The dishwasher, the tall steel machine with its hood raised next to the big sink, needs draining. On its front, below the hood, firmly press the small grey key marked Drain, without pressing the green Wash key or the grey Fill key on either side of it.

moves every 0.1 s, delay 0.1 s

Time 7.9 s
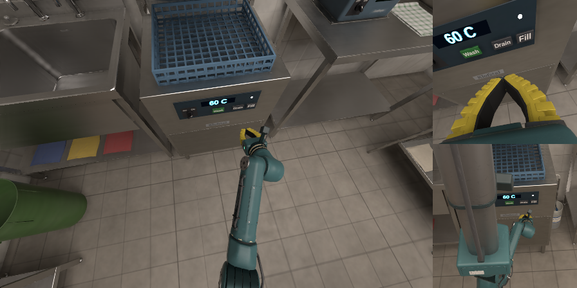C567 R530641328484543589598500518000e511614206

R500494526516501503500
R501497519512501502500
R500498510
hold
R500499500501500500500
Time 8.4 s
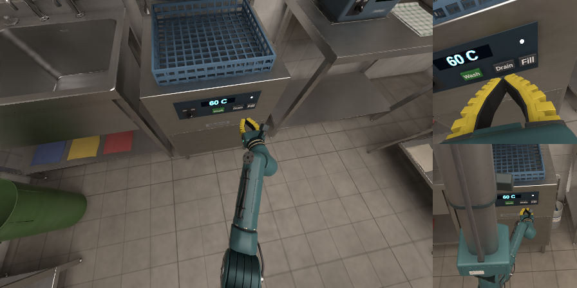C567 R530640336484526595599500517000e513616211

hold
R500500500
R499501502
R497508512
R494515525
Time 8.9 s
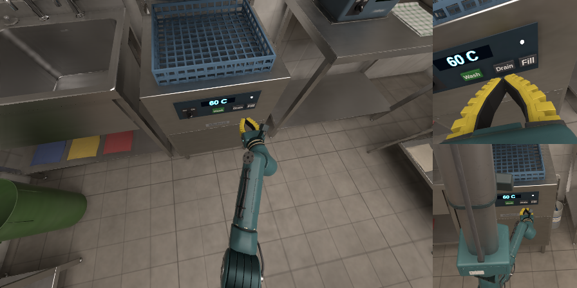C567 R530641338484526595599500517000e513616213

R492520538
R491521544
R493516540
R495509531
R496505520
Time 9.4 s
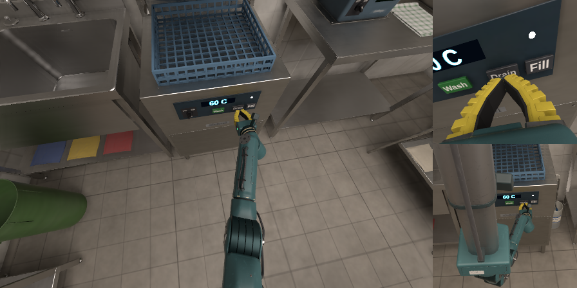C567 R526649358484525595599500517000e515611233

R496503514
R498501510
R498500508
hold
R499500507
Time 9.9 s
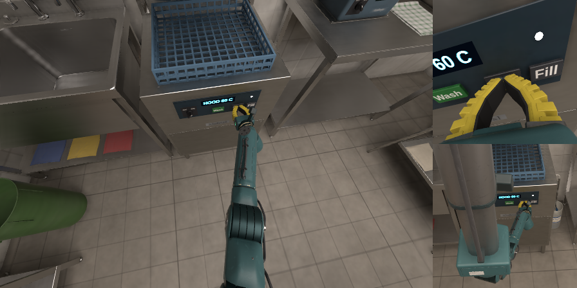C567 R525650362484526595599500517000e516608238

hold
hold
R501500495
R503500482499500500540
R506496464
